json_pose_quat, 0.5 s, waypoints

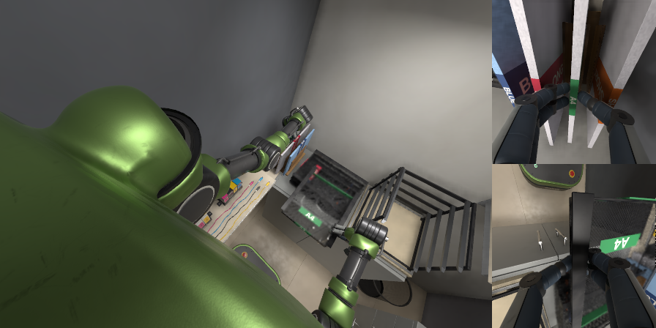R 482 -146 152, 6 41 -91, -13 91 40, 0, tips 0 -5 143, 12 10 145, -12 8 145. L 773 341 218, 25 -8 -96, -4 99 -10, 11, tips 0 14 145, 12 -14 146, -12 -14 146. Base. Camera 85 48 974, 39 38 -84, 70 -72 0
{"right": {"position": [0.482, -0.146, 0.152], "rotation": [0.041, -0.059, 0.975, 0.209], "gripper": 0.000, "thumb": [0.000, -0.005, 0.143], "index": [0.012, 0.010, 0.145], "middle": [-0.012, 0.008, 0.145]}, "left": {"position": [0.773, 0.341, 0.218], "rotation": [0.125, -0.025, 0.991, -0.045], "gripper": 0.011, "thumb": [0.000, 0.014, 0.145], "index": [0.012, -0.014, 0.146], "middle": [-0.012, -0.014, 0.146]}, "base": [0.000, 0.000, 0.000]}

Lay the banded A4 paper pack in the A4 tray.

{"right": {"rotation": [0.042, -0.059, 0.975, 0.210], "thumb": [0.000, 0.018, 0.129], "index": [0.012, -0.012, 0.133], "middle": [-0.012, -0.012, 0.134]}, "left": {"position": [0.773, 0.342, 0.216], "rotation": [0.124, -0.025, 0.991, -0.047], "gripper": 0.000, "thumb": [0.000, -0.012, 0.131], "index": [0.012, 0.008, 0.136], "middle": [-0.012, 0.008, 0.137]}, "base": [0.000, 0.000, 0.001]}
